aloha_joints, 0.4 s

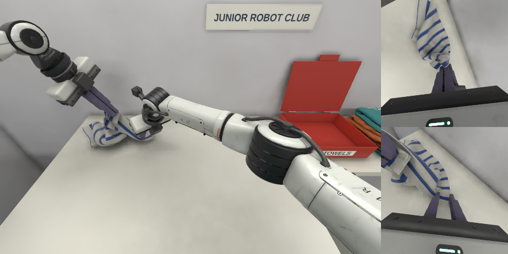R joints 79 -15 -85 40 -114 55 -160, 641 174 802, 43 33 -84, 61 -79 0, 30. L joints 110 49 -107 81 110 -66 94, 605 257 936, 30 -30 -90, 85 -34 40, 2. Torso joints 271. Base. Head 0 40. Camera 155 0 1249, 76 0 -64, 0 -100 0
[1.921, 0.864, -1.873, 1.407, 1.925, -1.151, 1.638, 0.01, 1.377, -0.254, -1.479, 0.696, -1.986, 0.967, -2.792, 0.24, 0.271, 0.000, 0.000, 0.000, -0.001, 0.701]

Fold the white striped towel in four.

[1.920, 0.863, -1.873, 1.404, 1.926, -1.152, 1.635, 0.00, 1.364, -0.265, -1.484, 0.670, -1.987, 0.951, -2.804, 0.24, 0.270, 0.000, 0.000, 0.000, -0.002, 0.701]
